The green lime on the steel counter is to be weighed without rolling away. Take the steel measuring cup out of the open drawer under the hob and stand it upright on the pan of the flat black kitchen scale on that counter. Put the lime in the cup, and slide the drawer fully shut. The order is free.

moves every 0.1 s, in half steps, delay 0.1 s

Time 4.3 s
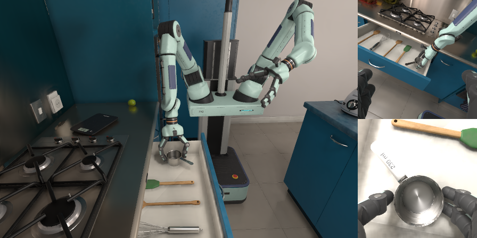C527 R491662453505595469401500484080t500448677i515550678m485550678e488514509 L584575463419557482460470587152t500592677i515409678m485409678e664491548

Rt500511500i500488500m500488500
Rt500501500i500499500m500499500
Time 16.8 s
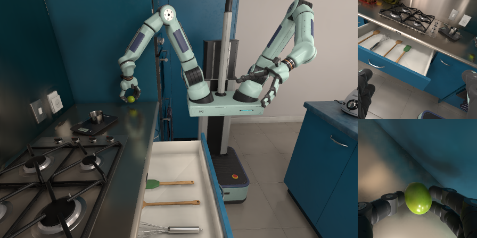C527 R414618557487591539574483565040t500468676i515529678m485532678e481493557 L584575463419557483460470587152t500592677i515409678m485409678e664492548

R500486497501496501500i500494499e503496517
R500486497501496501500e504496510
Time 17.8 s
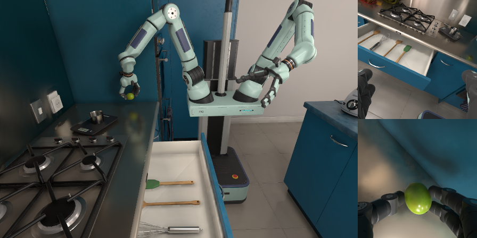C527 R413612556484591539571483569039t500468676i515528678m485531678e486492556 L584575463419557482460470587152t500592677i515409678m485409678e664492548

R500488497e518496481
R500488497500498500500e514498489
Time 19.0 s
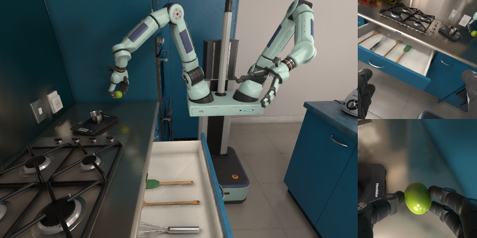C527 R402600527468589531547486587039t500468676i515528678m485531678e491492544 L584575463419557482460470587152t500592677i515409678m485409678e664491548

R460500404499478504500
R458500403499476504500
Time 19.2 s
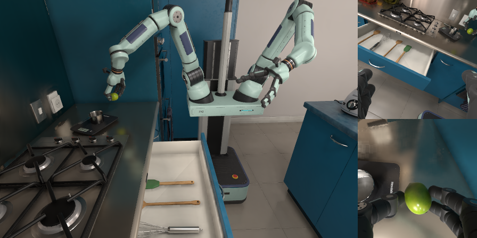C527 R398600518465589529540487591039t500468676i515528678m485531678e491495537 L584575463419557482460470587152t500592677i515409678m485409678e664491548

R460500404499476504500
R461498406499478504500
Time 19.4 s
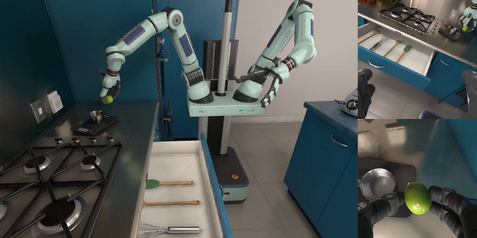C527 R394600507461589526532487594039t500468676i515528678m485531678e490498530 L584575463419557482460470587152t500592677i515409678m485409678e664491548

R467498417499480504500
R474498438497484503500
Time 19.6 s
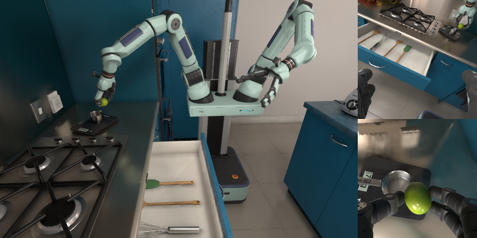C527 R389600497458588523525487596039t500468676i515528678m485531678e489502524 L584575463419557482460470587152t500592677i515409678m485409678e664491548

R484496462497490503500
R491496483
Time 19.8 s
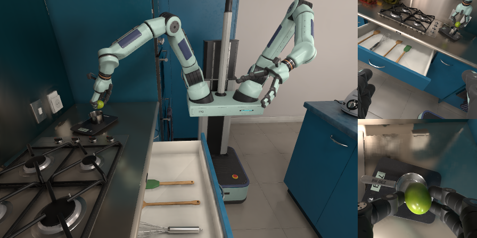C527 R387600491457588520520488597039t500468676i515528678m485531678e487505521 L584575463419557482460470587152t500592677i515409678m485409678e664491548

hold
hold
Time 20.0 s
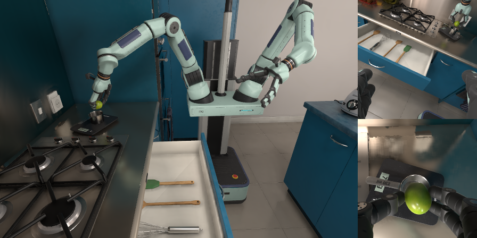C527 R386600490456588519519488597039t500468676i515528678m485531678e487505520 L584575463419557482460470587152t500592677i515409678m485409678e664491548

hold
R501498501500498500500
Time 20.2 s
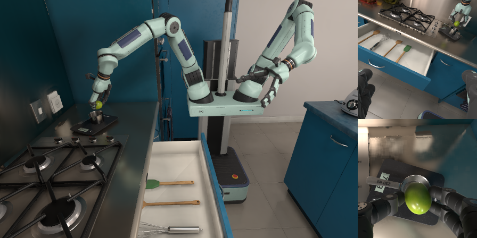C527 R386600490456588519519488597039t500468676i515528678m485531678e487505520 L584575463419557482460470587152t500592677i515409678m485409678e664491548

R499500501
R486510503
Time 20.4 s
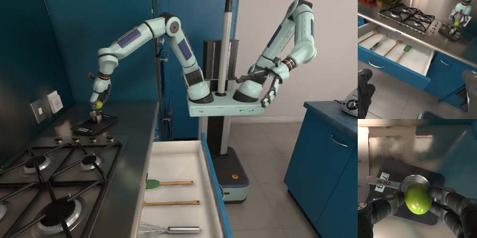C527 R386600490456588519519488598039t500468676i515528678m485531678e487505520 L584575463419557482460470587152t500592677i515409678m485409678e664491548

R473522504
R472532506
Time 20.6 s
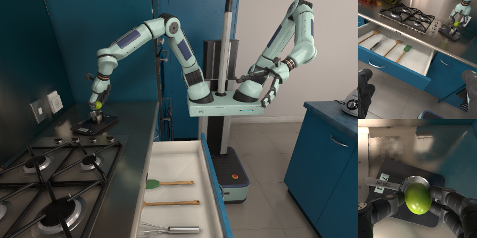C527 R384601490456588519519488598039t500468676i515528678m485531678e486506519 L585575463419557482460470587152t500592677i515409678m485409678e664491548

R479536504
R492530503
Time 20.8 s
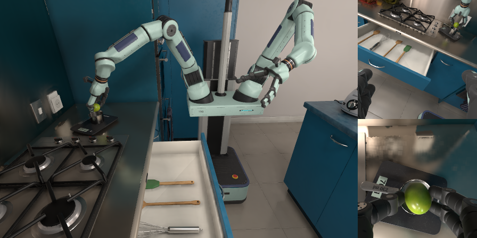C527 R381605491456588519519488598039t500468676i515528678m485531678e484508518 L584575463419557482460470587152t500592677i515409678m485409678e664491548

R499524501t500507499i500496499m500494499
R501514499t500503500i500498500m500498500
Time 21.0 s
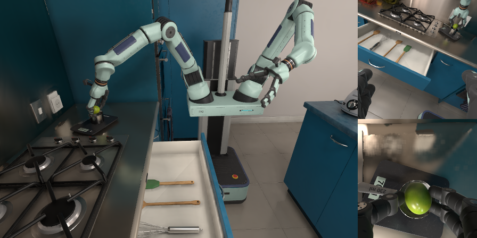C527 R381608491456588519519488598039t500468676i515528678m485531678e483510516 L584575463419557482460470587152t500592677i515409678m485409678e664491548

R500506500t500499500i500501500m500501500
hold
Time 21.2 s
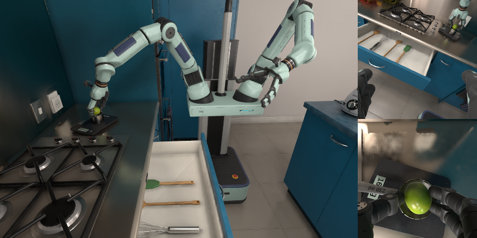C527 R381610491456588519519488598040t500468677i515529678m485532678e482511516 L584575463419557482460470587152t500592677i515409678m485409678e664491548

Ri500501500m500501500
R500502500t500499500i500501500
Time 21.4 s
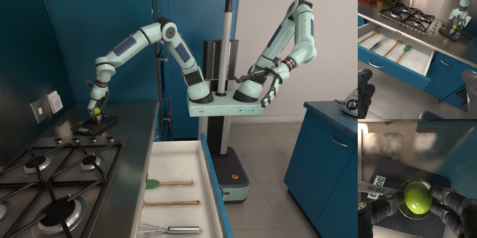C527 R381610491456588519519489598042t500467676i515530678m485533678e482511516 L584575463419557482460470587152t500592677i515409678m485409678e664491548

Rt500497500i500503500m500503500
Rt500492500i500509500m500507500
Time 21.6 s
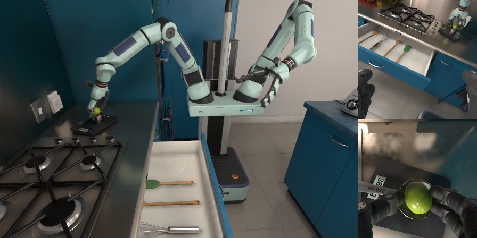C527 R381610491456588519519489598043t500467676i515531678m485533678e482511516 L584575463419557482460470587152t500592677i515409678m485409678e664491548

Rt500487500i500512499m500511499
hold
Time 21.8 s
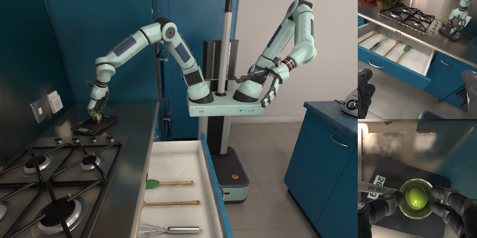C527 R381610491456588519519488598051t500462676i515535678m485537678e482511516 L584575463419557482460470587152t500592677i515409678m485409678e664491548

R503488500t500499500i500501500m500501500 L499512496500500497500
R508466497t500500501i500501500m500499500 L493532487500498494500
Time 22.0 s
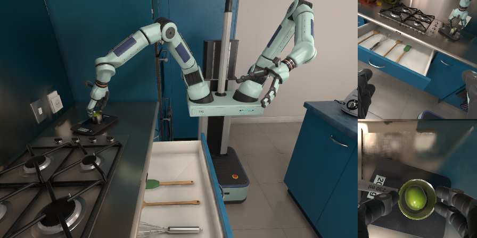C527 R381610491456588519519488598065t500455676i515541678m485543678e482511516 L584575463420557482460470587152t500592677i515409678m485409678e664491548

R521444493t500498500i500504500m500502500 L487558476499496490500
R538432493t500493500i500508500m500507500 L481584468498496484500
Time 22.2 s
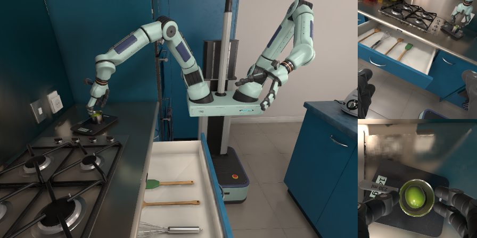C527 R382605490456588519518488598062t500457677i515541678m485541678e483509517 L583580461421559482458471586152t500592677i515409678m485409678e663492546

R555438495t500497500i500503500m500503500e532458545 L481592465498496484500
R569452498t500496500i500504500m500504500e533456549 L481588465498494484500
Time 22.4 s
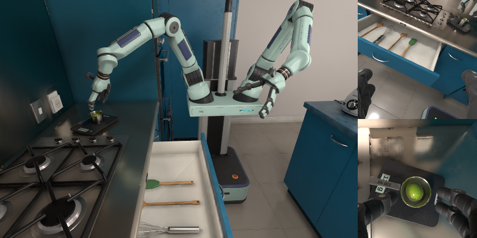C527 R387598489456588518518489598070t500453677i515546678m485546678e487505520 L581590457425563481456474586152t500592677i515409678m485409678e661493540

R578462501t500494500i500506500m500506500e537460545 L483582469498494484500
R578468501t500491500i500509500m500509500e537466542 L481578470497494486500
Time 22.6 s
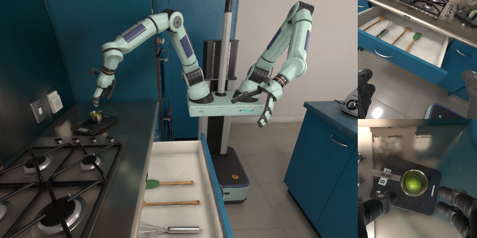C527 R395593489455588518518489598073t500451677i515547678m485547678e490500526 L579599453429567479453477585152t500592677i515409678m485409678e658496533

R575470501i500508500m500508500e531472542 L483578469497494486500
R569472501 L481582468497494483500
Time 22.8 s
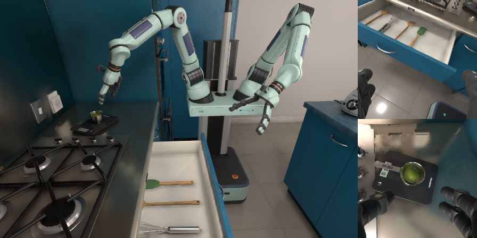C527 R403590489455588518518489598084t500446677i515552678m485552678e494496531 L578608450433571478450480584152t500592677i515409678m485409678e655498526

R557478500 L476590465497494480500
R540486500 L473598462497494480500
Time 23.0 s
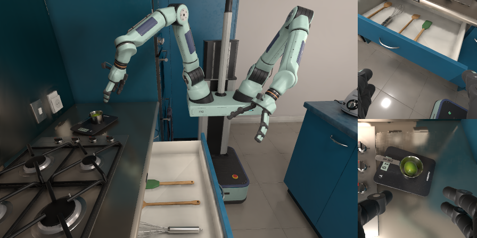C527 R410586489455588518518489598089t500444677i515555678m485555678e497493536 L576617446438575476448483584152t500592677i515409678m485409678e651502520

L471602461497494480500
L469600463497494480500
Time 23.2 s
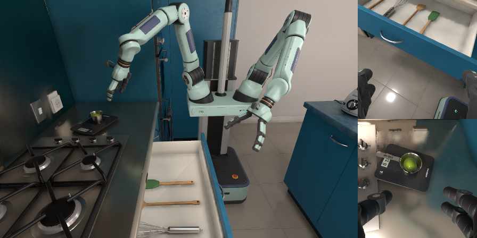C527 R413585489455588518518489598089t500443677i515555678m485555678e499492539 L573628442444579474445488583152t500592677i515409678m485409678e645506513

R500500500 L466598464497494483500
L463594464497494483500
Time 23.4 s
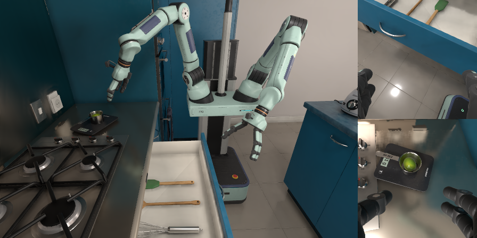C527 R413585489456588519518489598089t500443677i515555678m485555678e499492539 L569639438450582473443492582152t500592677i515409678m485409678e638512506

L464588465497494483500
L459568473497494486500
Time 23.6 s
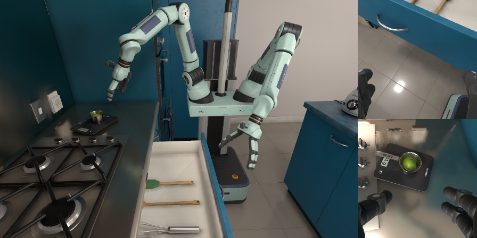C527 R414585489456588519518488598089t500443677i515555678m485555678e499492539 L566649434455585472441496581152t500592677i515409678m485409678e630518499

L452542483
L448520491
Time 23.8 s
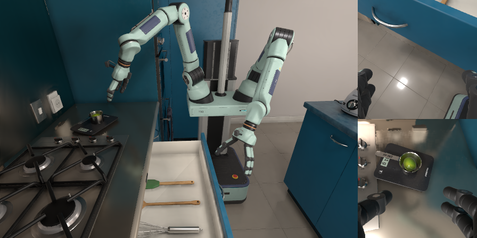C527 R413585489456588519518488598089t500443677i515555678m485555678e499492539 L561656432460587471440499580152t500592677i515409678m485409678e621523496

L452508495497502500500
L458500498496502501500
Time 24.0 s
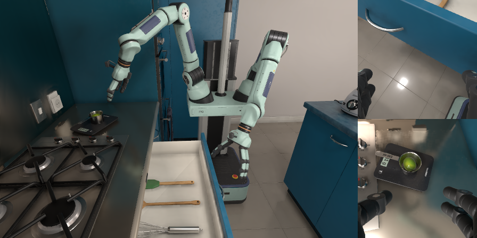C527 R414585489456588519519488598089t500443677i515555678m485555678e499492538 L556657431460587470440499580152t500592677i515409678m485409678e615526496

L459498499497500503500
L450498499497502506500
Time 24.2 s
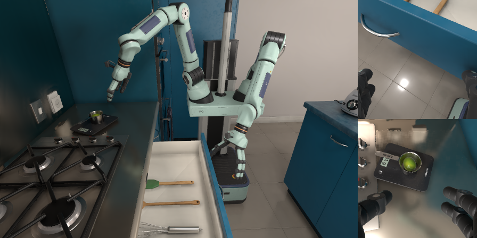C527 R414585489456588519519488598089t500443677i515555678m485555678e499492538 L552658431459586470441500580152t500591677i515409678m485409678e612527496

L435498498496502507500
L422498496494502509500t500502499
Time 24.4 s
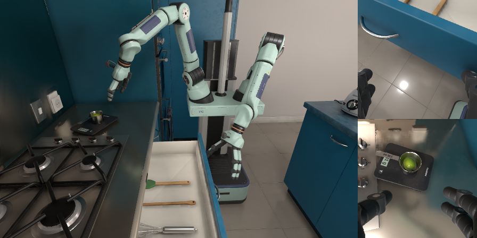C527 R414585489456588519518488598089t500443677i515555678m485555678e499492538 L547658430457585469442500581152t500591677i515409678m485409678e611528495

L404498498496504510500
L392498495494504511500
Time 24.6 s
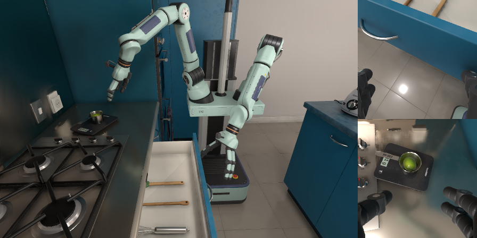C527 R414585489456588519519488598089t500443677i515555678m485555678e499492538 L538658430455583469443500582152t500590677i515409678m485409678e609531494

L385498497494504511500t500504499
L388498497494504511500t500504498
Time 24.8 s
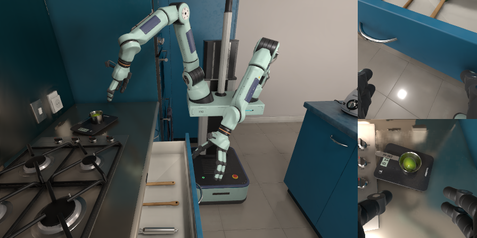C527 R413585489456588519519488598089t500443677i515555678m485555678e499492538 L527658429451581468445500584152t500590677i515409678m485409678e605534493

L390496498494506511500t500505498
L390498498494506511500
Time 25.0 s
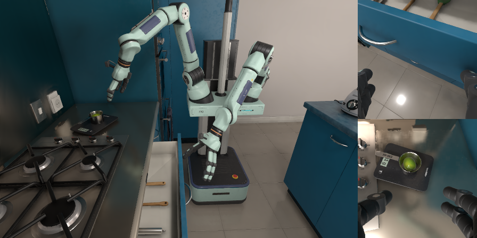C527 R413585489456588519519488598089t500443677i515555678m485555678e499492538 L515658429447579468447500585152t500590678i515409678m485409678e599538493

L390498498493504513500
L391498500493504513500t500505498
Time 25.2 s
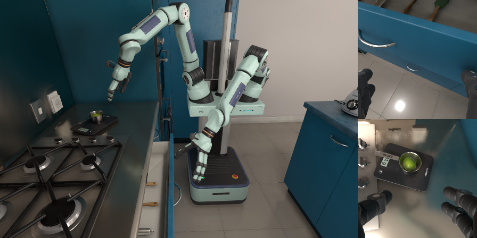C527 R414585489456588519519488598089t500443677i515555678m485555678e499492538 L504658428444576468450500586152t500591677i515409678m485409678e593543493

L395498498494504511500t500505498
L405498499494504509500
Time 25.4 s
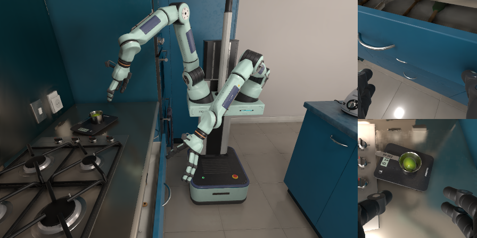C527 R414585489456588519519488598089t500443677i515555678m485555678e499492538 L493658428440573467452500587152t500592677i515409678m485409678e588548494

L421498501494504509500t500504498e448538519
L439498499496502507500e461532514
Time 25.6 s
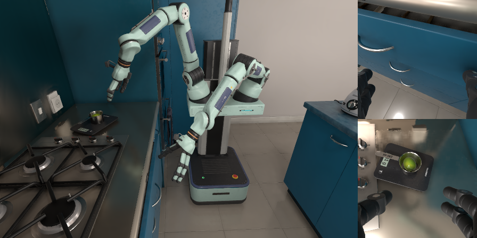C527 R413585489456588519519488598089t500443677i515555678m485555678e499492538 L483658428438571467453500588152t500594676i515409678m485409678e581553496

L455498498497500506500
L472498497499500504500t500500499
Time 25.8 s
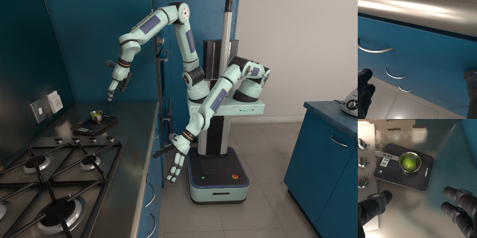C527 R413585489456588519519488598089t500443677i515555678m485555678e499492538 L477658428436569467454500589152t500595675i515409678m485409678e576556498

R501500501 L487500499t500497501
Lt500496502
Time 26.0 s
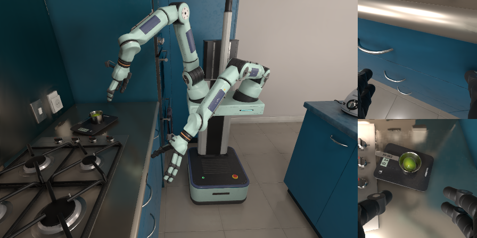C527 R413585489456588519519488598089t500443677i515555678m485555678e499492538 L475658428435569467455500589152t500596675i515409678m485409678e575558499

hold
Lt500495502
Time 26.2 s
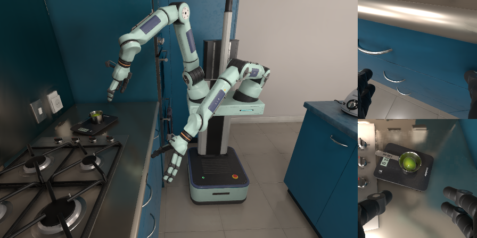C527 R414585489456588519518488598089t500443677i515555678m485555678e499492538 L475658428435568468455500589152t500595675i515409678m485409678e575559499

L506496497t500495502
L524490498t500495502
